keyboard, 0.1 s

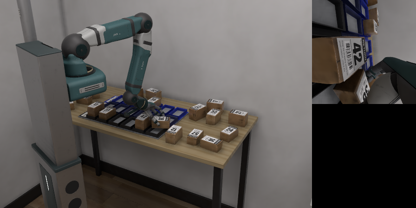R -5 788 1568, 60 79 -13, 25 -3 97, 70, tips 15 8 125, 21 94 127, 4 92 125. Base. Camera 851, -1 40 91, 100 3 0

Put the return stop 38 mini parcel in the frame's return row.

> f1 z13 index 0 -1 0
